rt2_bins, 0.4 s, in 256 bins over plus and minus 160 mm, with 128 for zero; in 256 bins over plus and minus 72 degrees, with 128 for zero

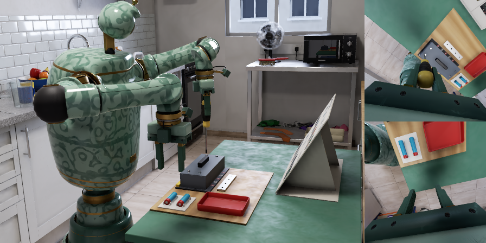R 417 -338 177, 0 1 -100, 99 -11 0, 50. L 414 104 233, 3 2 -100, 39 -92 0, 29. Base. Camera 768 -1375 568, -28 93 -24, 96 28 -3

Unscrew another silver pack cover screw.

0 128 128 128 128 128 128 139 129 127 128 127 127 39 211 128 128 128
